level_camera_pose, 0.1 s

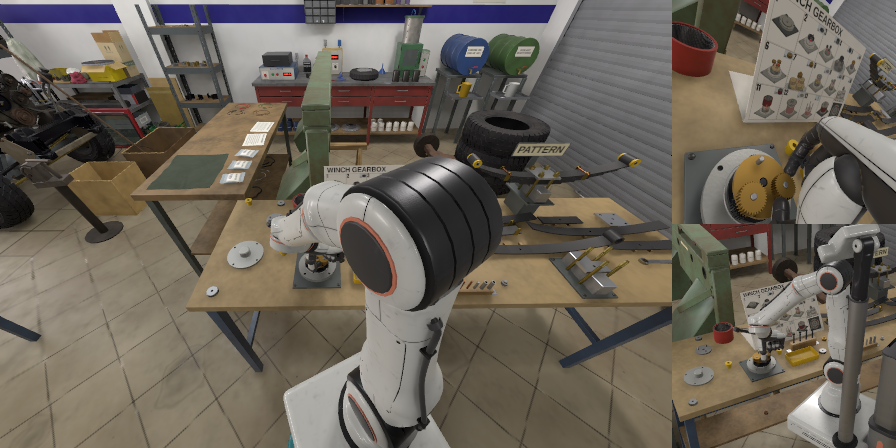R -39 659 504, -1 100 0, 70 1 71, 18, tips 23 39 154, 25 91 155, 9 64 89, -14 61 80, -32 59 72. Base. Camera 720, 0 69 73, 100 0 0
R490665376499600500570501571018t500500500i500500500m500500500r500500500l500500500 B500500500

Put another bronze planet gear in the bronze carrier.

R490665376499600500570501571019t500499500i500500501
